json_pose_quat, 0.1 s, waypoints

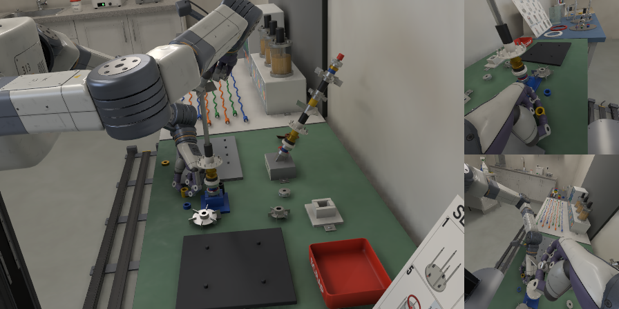R 468 19 305, -45 5 -89, 9 100 1, 9, tips 18 30 107, 18 62 108, 6 45 63, -10 43 56, -22 41 51. L 394 76 5, -34 -30 -89, -64 76 0, 6, tips 18 -31 106, 18 -62 108, 6 -43 65, -9 -40 58, -21 -40 53. Camera 491 -976 612, 3 90 -43, 99 -8 -9
{"right": {"position": [0.468, 0.019, 0.305], "rotation": [0.231, -0.041, -0.972, -0.014], "gripper": 0.009, "thumb": [0.018, 0.030, 0.107], "index": [0.018, 0.062, 0.108], "middle": [0.006, 0.045, 0.063], "ring": [-0.010, 0.043, 0.056], "little": [-0.022, 0.041, 0.051]}, "left": {"position": [0.394, 0.076, 0.005], "rotation": [0.219, 0.333, -0.913, 0.082], "gripper": 0.006, "thumb": [0.018, -0.031, 0.106], "index": [0.018, -0.062, 0.108], "middle": [0.006, -0.043, 0.065], "ring": [-0.009, -0.040, 0.058], "little": [-0.021, -0.040, 0.053]}}

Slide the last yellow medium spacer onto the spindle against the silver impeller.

{"right": {"position": [0.468, 0.019, 0.291], "rotation": [0.229, -0.042, -0.972, -0.011], "gripper": 0.000, "thumb": [0.018, 0.035, 0.105], "index": [0.019, 0.055, 0.105], "middle": [0.007, 0.045, 0.063], "little": [-0.021, 0.041, 0.052]}, "left": {"gripper": 0.000, "thumb": [0.018, -0.036, 0.105], "index": [0.019, -0.055, 0.105], "middle": [0.006, -0.044, 0.063], "ring": [-0.010, -0.040, 0.058], "little": [-0.021, -0.041, 0.051]}}
